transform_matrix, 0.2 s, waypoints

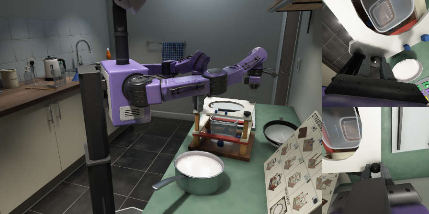R 652 -189 216, 0 0 -100, 60 80 0, 29. L 346 -193 216, 0 0 -100, 6 -100 0, 28. Base. Camera -156 -1123 578, 31 89 -32, 94 -33 -2
right matrix: -0.803 0.596 0.000 0.652 0.596 0.803 0.002 -0.189 0.001 0.001 -1.000 0.216; gripper: 0.029
left matrix: 0.998 0.058 -0.002 0.346 0.058 -0.998 -0.002 -0.193 -0.002 0.002 -1.000 0.216; gripper: 0.028
base: 0.000 0.000 0.000

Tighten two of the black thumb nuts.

right matrix: -0.798 0.603 -0.001 0.652 0.603 0.798 0.001 -0.190 0.001 0.000 -1.000 0.215; gripper: 0.000
left matrix: 0.999 0.043 -0.003 0.346 0.043 -0.999 -0.001 -0.193 -0.003 0.001 -1.000 0.215; gripper: 0.000
